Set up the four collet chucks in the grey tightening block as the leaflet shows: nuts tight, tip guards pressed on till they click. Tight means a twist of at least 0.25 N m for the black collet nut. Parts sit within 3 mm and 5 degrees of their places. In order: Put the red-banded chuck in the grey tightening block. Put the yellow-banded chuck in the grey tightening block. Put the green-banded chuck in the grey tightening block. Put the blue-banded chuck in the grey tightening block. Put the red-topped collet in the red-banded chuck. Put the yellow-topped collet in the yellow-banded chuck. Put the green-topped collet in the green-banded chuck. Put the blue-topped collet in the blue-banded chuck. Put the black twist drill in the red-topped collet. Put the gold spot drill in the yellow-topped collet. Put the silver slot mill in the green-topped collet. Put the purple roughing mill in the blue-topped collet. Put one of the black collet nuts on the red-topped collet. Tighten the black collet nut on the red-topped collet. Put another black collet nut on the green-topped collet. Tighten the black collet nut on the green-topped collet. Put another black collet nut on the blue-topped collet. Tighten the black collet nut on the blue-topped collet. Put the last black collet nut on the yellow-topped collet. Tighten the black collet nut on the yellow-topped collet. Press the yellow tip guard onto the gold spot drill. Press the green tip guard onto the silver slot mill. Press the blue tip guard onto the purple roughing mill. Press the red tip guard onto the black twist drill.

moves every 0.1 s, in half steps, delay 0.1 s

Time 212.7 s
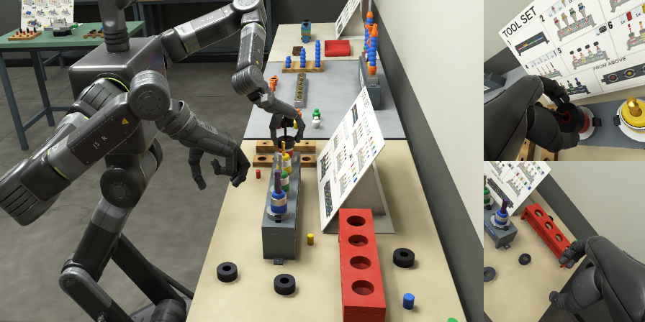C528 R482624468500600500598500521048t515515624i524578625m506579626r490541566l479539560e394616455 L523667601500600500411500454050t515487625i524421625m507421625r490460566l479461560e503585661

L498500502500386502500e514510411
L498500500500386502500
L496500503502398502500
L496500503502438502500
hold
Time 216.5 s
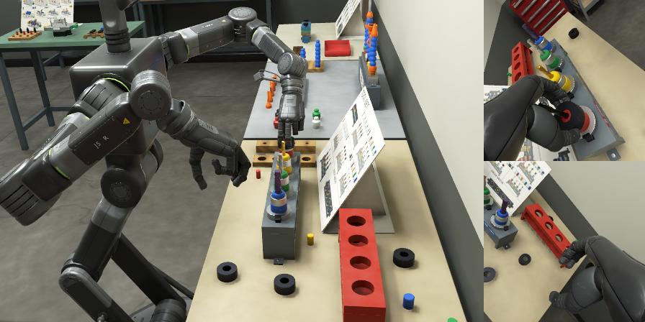C528 R483624468500600500598500521048t515515624i524578625m506579626r490541566l479539560e395616455 L523668601499600500520500598041t519483624i524426625m504428625r490457556l478458551e494599690

hold
hold
L500498502500500500500
L500498502500508500500t502471493i497515497m500515495
L499498504500536500500
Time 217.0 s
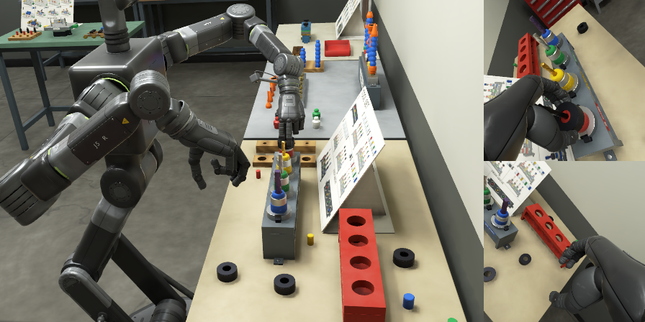C528 R482623468500600500598500521048t515515624i524578625m506579626r490541566l479539560e394616455 L523668601499600501505500600041t514483624i525427625m506427626r490457556l478458551e493598691

L498498502500554500500
L498498502498542500500t499472493
hold
Lt493472492m502513495
hold
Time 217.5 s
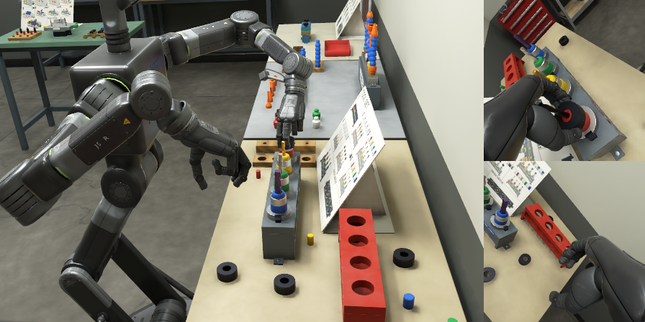C528 R483624468500600500598500521048t515515624i524578625m506579626r490541566l479539560e395616455 L523667600500600500530500595041t520483625i524426626m504428625r490457556l478458551e496603688

Rt500499500i500501500m500501500 Lt496475494i499515497m501512496
R497512510500496500500t500493500i500507500m500506500 Lt496488498i499507499m501506498
R497532521500488500500t500488500i500512500m500512500 Lt500501500i499500500m499500500
R494560533500480500500 L496490503t500501500i500499500m500499500
R494578543500474498500 L496484503502502500500t500501500i500498500m500499500
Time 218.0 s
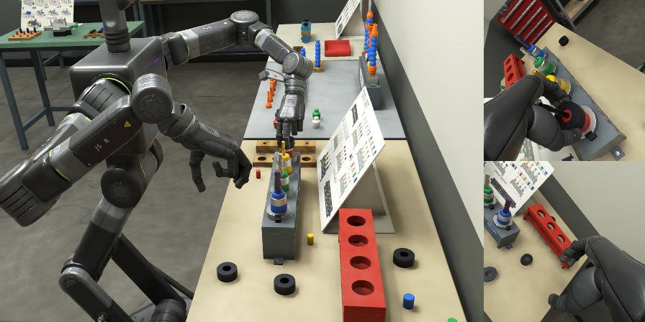C528 R482628470499600500596500526066t515507624i524587626m506587626r490541566l479539560e393618456 L523667601500600500530500595044t520484625i523424626m504427626r490457556l478458551e496602688

R493592551500472500500 L498474502t500501500i500498500m501499500
R493596553500470500500e479524509 L498468502t500503500i500496500m500497500
R495600553500468500500e485520508 L498474502500482500500t498507500i500493500m501491500r500500503l500502504e487476512
R497600553500468498500e489514506 L500486502500454500500t497504500i500495500r500501503l500501503e481466523
R494594549500470500500 L501496504500432500500t496502499m502496499r500502507l501502506e475456525
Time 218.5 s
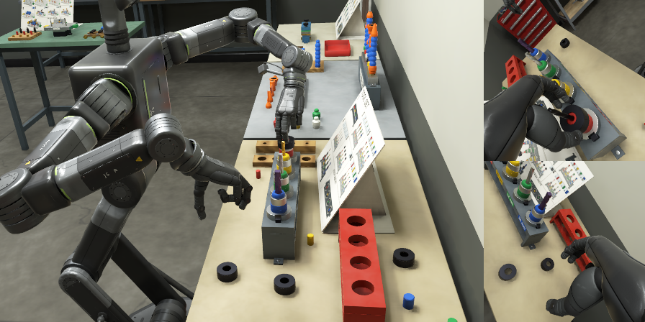C528 R481652482499600500587501550072t515503624i524590625m506591626r490541566l479539560e388623458 L523662601500600501523499597056t519489625i524418626m504419626r490458557l478460553e494598690

R494586545502472500500e502486498 L500498502500424500500r500501503l501500503
R495576541502474500500e507470493 L498498502498422498500t498499500r500500502l500500503e476424503
R497566537500478498500e515466492 L498498500498430498500r500500502l500500502
R496558531500482498500e517472492 L498498500498440500500e488442487
R496554531500484500500e523476493 L498500502500442502500r500500502e497484494
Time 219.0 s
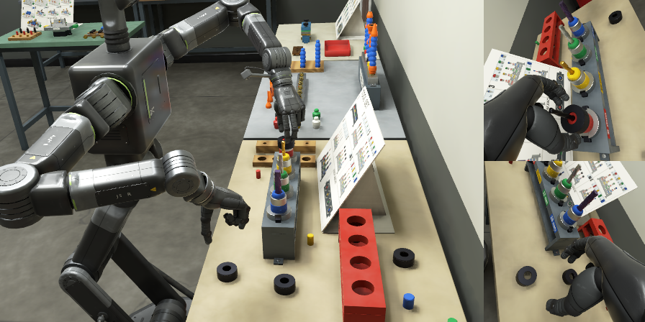C528 R480672493500600500573500568072t515503624i524590625m506591626r490541566l479539560e390617456 L523662601500600500463500593057t515489624i524417626m506417625r490459563l478460558e489582690

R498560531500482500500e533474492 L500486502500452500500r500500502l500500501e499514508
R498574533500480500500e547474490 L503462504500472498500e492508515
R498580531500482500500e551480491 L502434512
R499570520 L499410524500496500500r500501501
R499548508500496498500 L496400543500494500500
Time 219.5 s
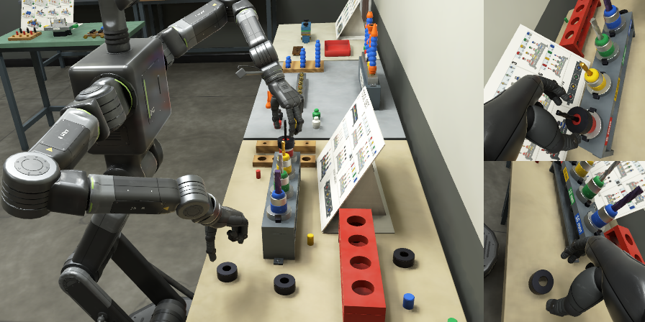C528 R480689500499600500562501578072t515503624i524590625m506591626r490541566l479539560e401612454 L523653602500600500440500580057t515489624i524417626m506417625r490459565l478460559e485580694

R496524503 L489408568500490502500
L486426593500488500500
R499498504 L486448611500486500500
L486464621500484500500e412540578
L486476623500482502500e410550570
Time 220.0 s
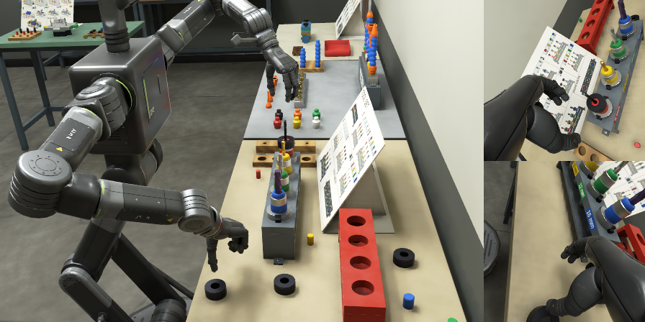C528 R479694500500600500562500579072t515503624i524590625m506591626r490541566l479539560e403612454 L520635622501600500432500574057t515489624i524417626m506417625r490460566l478460559e467584712

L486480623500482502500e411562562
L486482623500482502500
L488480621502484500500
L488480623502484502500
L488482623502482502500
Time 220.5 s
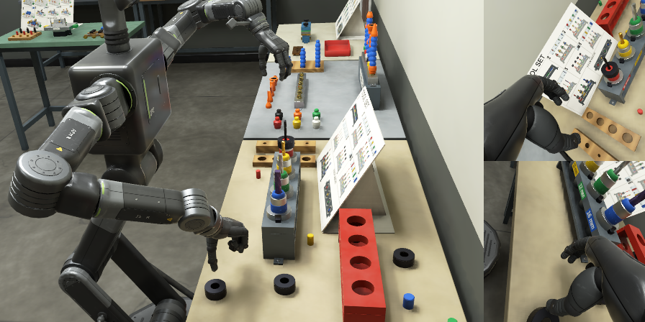C528 R479694500500600500562500579072t515503624i524590625m506591626r490541566l479539560e403612454 L516629654501600499421501562057t515489624i524417626m506417625r490460566l478460559e446601725

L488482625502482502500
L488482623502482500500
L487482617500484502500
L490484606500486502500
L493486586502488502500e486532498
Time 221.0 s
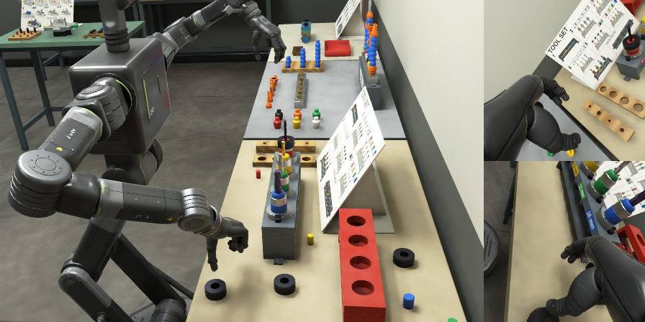C528 R479694500500600500562500579072t515503624i524590625m506591626r490541566l479539560e403612454 L513625681500600499414501551057t515489624i524417626m506417625r490460566l478460559e434616727

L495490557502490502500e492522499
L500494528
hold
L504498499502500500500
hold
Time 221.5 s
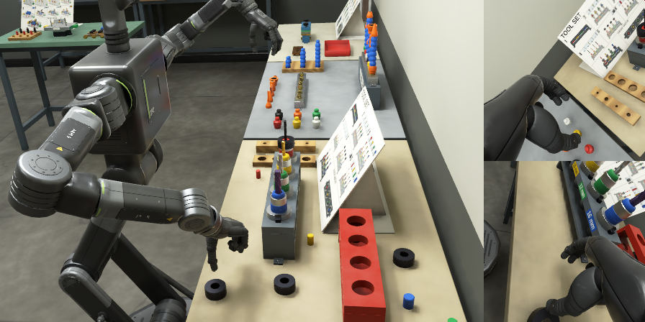C528 R479694500500600500562500579072t515503624i524590625m506591626r490541566l479539560e403612454 L512623691500600499411500546057t515489624i524417626m506417625r490460566l478460559e433619727

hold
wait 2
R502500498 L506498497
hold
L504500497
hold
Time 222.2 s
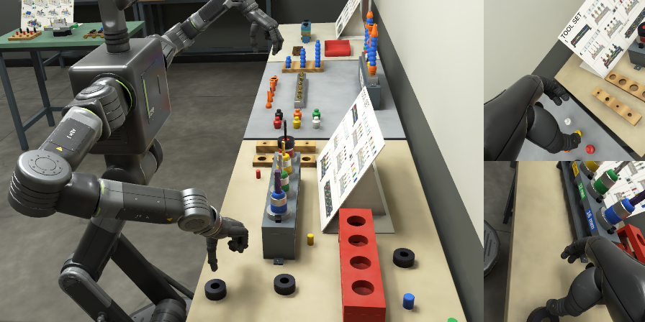C528 R479694500500600500562500579072t515503624i524590625m506591626r490541566l479539560e403612454 L513623691500600500411500546057t515489624i524417626m506417625r490460566l478460559e433618727

hold
R499498492500492500500
R496498482500482500500
R490500471500474500500
R487500465500468500500
R485500462500462500500
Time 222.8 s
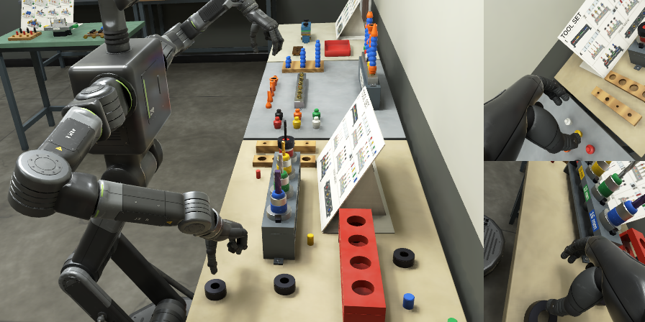C528 R478694496500600500551500586072t515503624i524590625m506591626r490541566l479539560e402612454 L513623691500600500411500546057t515489624i524417626m506417625r490460566l478460559e433618727

R487500459500460502500
R487500461500462502500
R487498463500464500500
R490498471500470500500
R493500477500478500500
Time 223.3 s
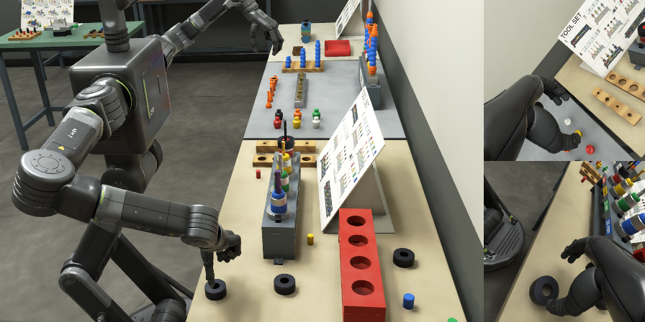C528 R474694487500600500521500598072t515503624i524590625m506591626r490541566l479539560e405611453 L513623691500600500411500546057t515489624i524417626m506417625r490460566l478460559e433618727

R496500486
R499500494500496502500
hold
hold
R500520502t500504500i500497500m500497500
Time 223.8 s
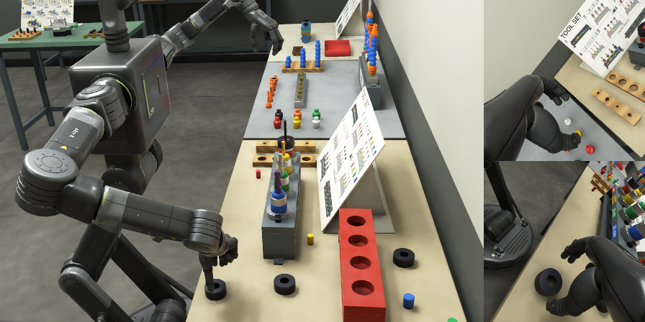C528 R473694485499600500514500599072t515503624i524590625m506591626r490541566l479539560e406611453 L513623691500600500411500546057t515489624i524417626m506417625r490460566l478460559e433618727

R500538500t500510500i500492500m500492500
R500548500t500513500i500488500m500488500
R502544498t500512500i500488500m500488500
R500528500t500510500i500488500m500488500
R500512500t500499500i500501500m500500499
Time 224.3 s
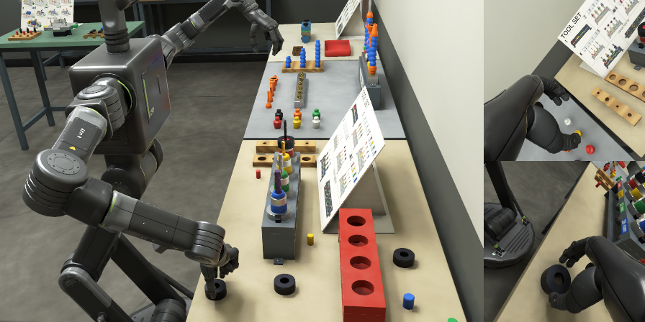C528 R473704485499600501514500599045t515517624i524576626m506576626r490541566l479539560e411612453 L513623691500600500411500546057t515489624i524417626m506417625r490460566l478460559e433618727

Rt500505499i499499499m500500499r500500499l500500498
Rt501512498i499496499m500498498r500500497l501500497
Rt501515498i499494499m500495499
Rt501516497i499490499m500491498r500500497l501501497
Rr500500497
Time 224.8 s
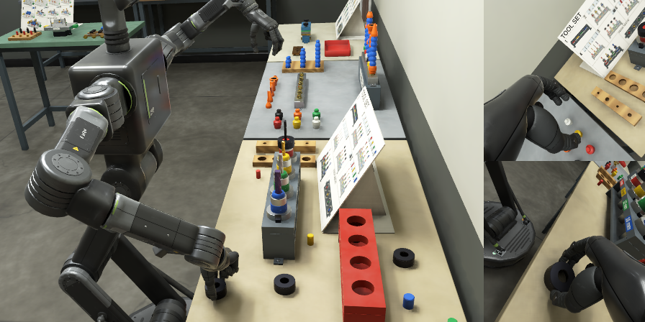C528 R473704485499600500514500599044t515518624i523577625m506576625r490541563l479539557e411612453 L513623691500600500411500546057t515489624i524417626m506417625r490460566l478460559e433618727

Rt501516497i499489498l500500498
Rr499500497l500500498
Rl500500498
Ri499490499r500501497l500501498
R500486502
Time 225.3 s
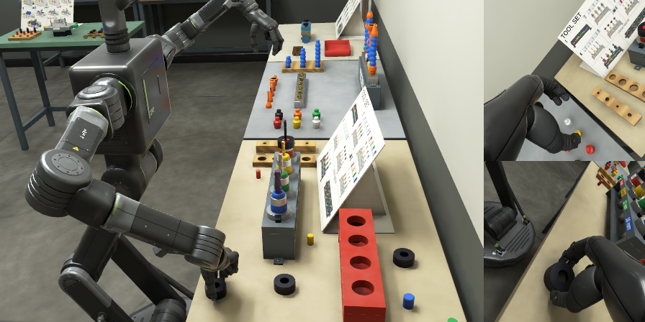C528 R473704485499600500514500599043t515518624i523576625m506575625r490541558l479540553e411612453 L513623691500600500411500546057t515489624i524417626m506417625r490460566l478460559e433618727

R501464506
R503440524500502500500r500501499l500501499
R505426550500504500500
R506422574500506500500
R506422588500506500500r499501499
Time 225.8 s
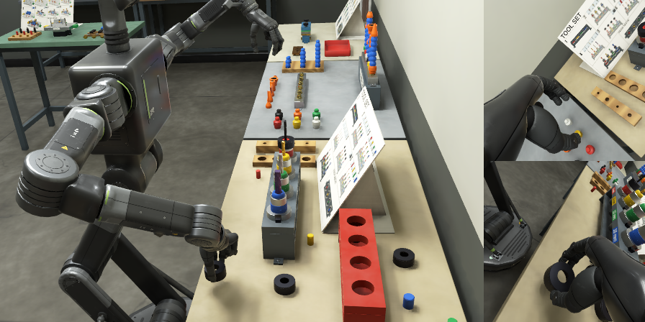C528 R473690494500600500516500599043t515518624i523576626m506575625r490542557l478542551e405611453 L513623691500600500411500546057t515489624i524417626m506417625r490460566l478460559e433618727

R508424592500506500500
R512424591500506500500
R522424590500506500500
R530426587502506500500
R542428585502506500500
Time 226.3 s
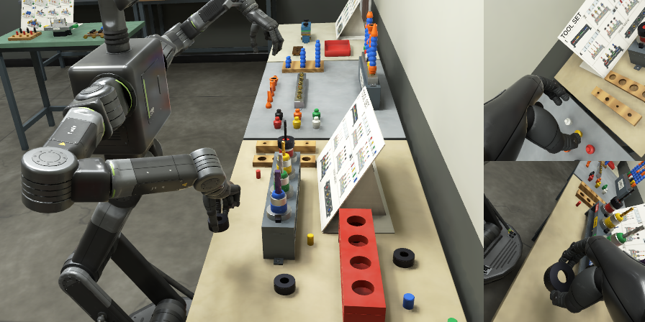C528 R477672516500600500521500598043t515518624i523576626m506575625r490543556l478542551e411609453 L513623691500600500411500546057t515489624i524417626m506417625r490460566l478460559e433618727

R553430580502506500500
R565432576500506500500
R574436569500506502500
R579438564500506500500
R583440564502506500500
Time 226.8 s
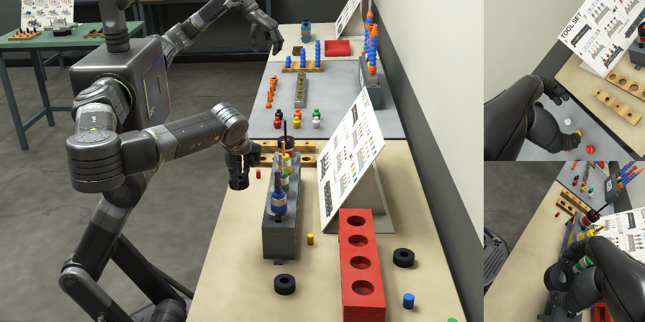C528 R493656535499600499526501597043t515518624i523576626m506575625r490543556l478542551e435601457 L513624691500600500411500546057t515489624i524417626m506417625r490460566l478460559e433618727

R583440562502506500500
R583440562502506500500e587462547
R576446555500504498500e575462549
R565458548500504498500e562472544
R547482534e545484534
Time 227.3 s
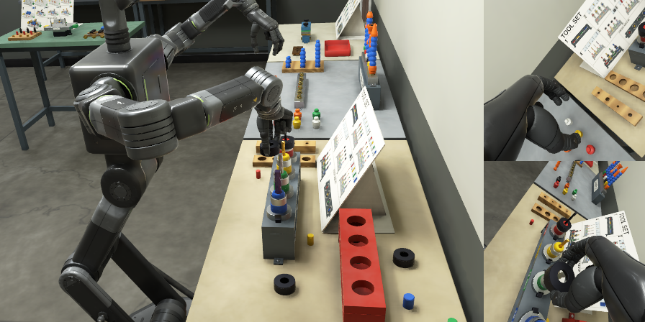C528 R514642550499600500530500595043t515518624i523576626m506575625r490543556l478542551e455593469 L513624691500600500411500546057t515489624i524417626m506417625r490460566l478460559e433618727

R529510520
R513524506
R504516499
hold
hold
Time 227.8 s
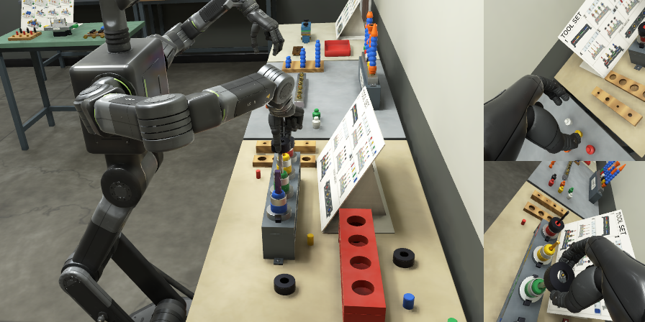C528 R517646552500600500531500595043t515518624i523576626m506575625r490543556l478542551e459593472 L513624691500600500411500546057t515489624i524417626m506417625r490460566l478460559e433618727

hold
hold
hold
R496498497
R495498495
hold
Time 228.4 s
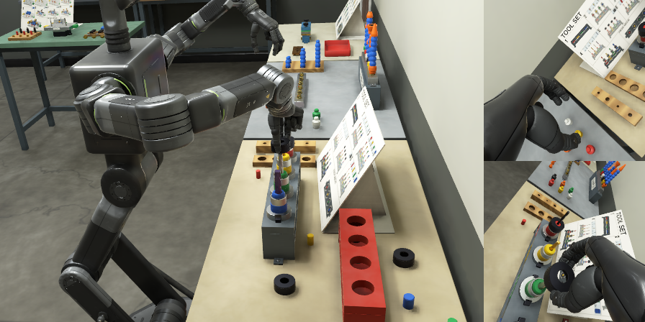C528 R516646552500600500531500595043t515518624i523576626m506575625r490543556l478542551e459593471 L513624691500600500411500546057t515489624i524417626m506417625r490460566l478460559e433618727

hold
hold
R501522496500502502500
R501546494501502504500
R501572496501500504500
R499578496e508530501
